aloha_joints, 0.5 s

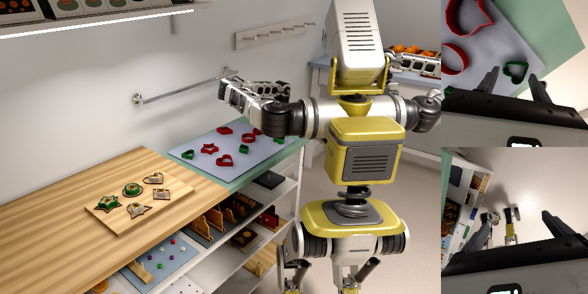R joints 112 61 -93 125 -72 97 -115, 336 -224 201, 0 0 -100, 0 -100 0, 110. L joints 92 28 -103 86 -87 78 45, 490 118 48, 0 0 -100, -22 -98 0, 63. Torso joints 354. Base. Camera -902 410 722, 88 -2 -47, -3 -100 -3
[1.606, 0.495, -1.791, 1.507, -1.525, 1.366, 0.781, 0.57, 1.963, 1.071, -1.627, 2.189, -1.249, 1.695, -2.007, 1.00, 0.354, 0.000, 0.000, 0.000]

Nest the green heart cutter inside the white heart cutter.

[1.572, 0.488, -1.804, 1.494, -1.550, 1.334, 0.772, 0.57, 1.963, 1.071, -1.627, 2.189, -1.249, 1.695, -2.007, 1.00, 0.354, 0.000, 0.000, 0.000]
